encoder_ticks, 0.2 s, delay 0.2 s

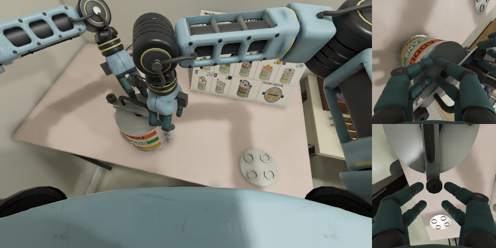R joints 96 10 -89 109 -83 90 -58, 329 46 195, 0 -1 -100, 91 -40 0, 33, tips 19 -25 131, 19 25 131, -19 22 130, -19 -22 130. L joints 93 47 -97 93 -57 89 -99, 420 150 175, -41 -32 -85, -68 -51 52, 3, tips 19 10 131, 19 -10 131, -19 -10 131, -19 10 131. Torso joints 674. Base. Head 0 63. Camera 116 1 574, 45 0 -89, 0 -100 0
3145,2167,1033,3284,1098,3074,1389,33,19,-25,131,19,25,131,-19,22,130,-19,-22,130,3105,2581,944,3105,1398,3062,925,3,19,10,131,19,-10,131,-19,-10,131,-19,10,131,674,0,0,2048,2048,2764

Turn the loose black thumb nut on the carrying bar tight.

3120,2162,1050,3239,1078,3097,684,23,19,-20,132,19,19,131,-19,18,132,-19,-19,131,3101,2581,942,3105,1396,3059,922,9,19,10,132,19,-16,132,-19,-23,135,-19,10,131,674,0,0,2048,2047,2762
